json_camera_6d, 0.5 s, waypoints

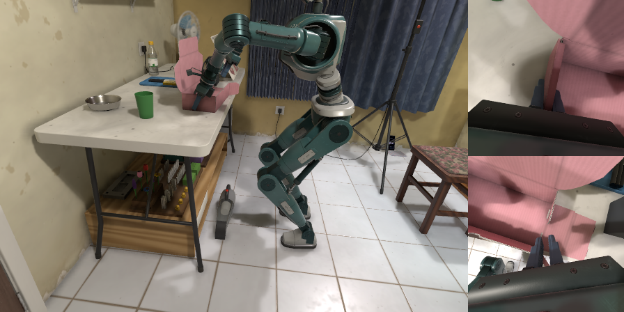R -56 -435 1459, -46 79 41, -33 -58 74, 12. L -177 -226 1255, -46 74 49, 19 -46 87, 9. Base. Camera 1153, 4 -88 -47
{"right": {"position": [-0.056, -0.435, 1.459], "rotation": [-0.824, -0.211, -0.526, -0.326, -0.582, 0.745], "gripper": 0.012}, "left": {"position": [-0.177, -0.226, 1.255], "rotation": [-0.867, -0.493, -0.074, 0.186, -0.457, 0.870], "gripper": 0.009}, "base": [0.000, 0.000, 0.000]}

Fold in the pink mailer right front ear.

{"right": {"position": [0.000, -0.430, 1.460], "rotation": [-0.500, 0.241, -0.832, -0.806, -0.481, 0.345], "gripper": 0.012}, "left": {"position": [-0.176, -0.219, 1.259], "rotation": [-0.866, -0.494, -0.076, 0.185, -0.459, 0.869], "gripper": 0.000}, "base": [0.000, 0.000, 0.000]}
